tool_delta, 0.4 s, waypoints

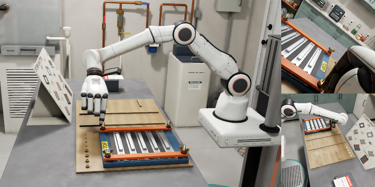R -136 571 1227, 4 97 -24, 17 -24 -95, 0, tips 30 63 114, 25 68 176, 9 62 106, -14 57 94, -31 55 85. Base. Camera 645, 2 34 94, 100 -5 0

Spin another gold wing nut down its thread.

R526516504500501500500t500500500i501495499m500500500r500500500l500500500 B500500500
